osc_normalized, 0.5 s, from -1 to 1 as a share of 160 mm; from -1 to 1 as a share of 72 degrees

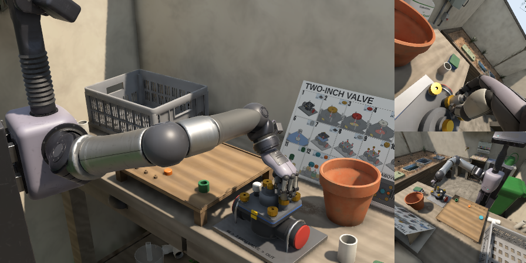R 490 -415 144, 0 0 -100, 10 -100 0, 8, tips 12 24 104, 13 54 105, 5 36 56, -8 34 51. Base. Camera -179 -1133 768, 47 78 -42, 85 -53 -4

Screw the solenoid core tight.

[-0.005, 0.000, 0.003, -0.003, 0.001, 0.742, 0.85, 0.003, 0.008, 0.004, -0.003, 0.007, 0.001, 0.000, 0.000, 0.023, 0.000, 0.000, 0.012, 0.000, 0.000, 0.000]
